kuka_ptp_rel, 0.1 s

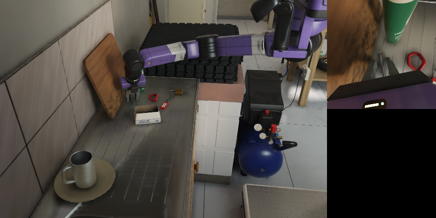R joints 33 76 -84 68 -130 93 -82, 995 -118 827, 19 -38 -91, -90 -43 0, 34. Torso joints 348. Camera 651 1093 1550, 13 -83 -54, -99 -14 -2

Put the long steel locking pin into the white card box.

; hold
